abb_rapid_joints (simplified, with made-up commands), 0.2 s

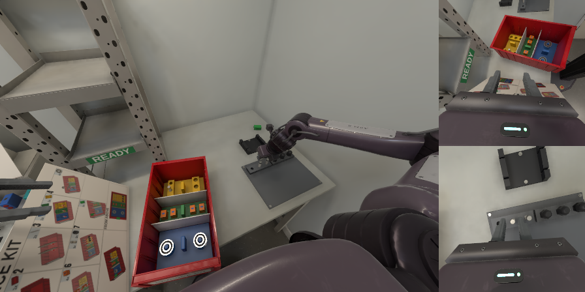R joints 107 86 -124 111 -53 -17 -62, 473 -422 93, 40 -6 -92, -14 -99 0, 26. L joints 98 88 -72 119 -77 35 -137, 422 258 336, 22 -60 -77, -97 -7 -23, 50. Torso joints 788. Base. Head -24 45. Camera 128 -34 645, 64 -29 -71, -41 -91 0
T_ROB_R: MoveAbsJ [107.4,86.3,-123.6,110.9,-53.4,-16.8,-62.5], v10, fine, tool0;
T_ROB_R: g_MoveTo 26.0;
T_ROB_L: MoveAbsJ [97.5,87.7,-71.6,118.9,-76.5,35.4,-136.6], v10, fine, tool0;
T_ROB_L: g_MoveTo 49.8;
Set_torso [787.9];
Set_base [0.0,0.0,0.0];
Set_head [-24.3,45.1];

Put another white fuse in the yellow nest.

T_ROB_R: MoveAbsJ [103.9,84.8,-125.2,109.3,-48.2,-17.7,-63.4], v150, fine, tool0;
Set_head [-24.2,45.1];
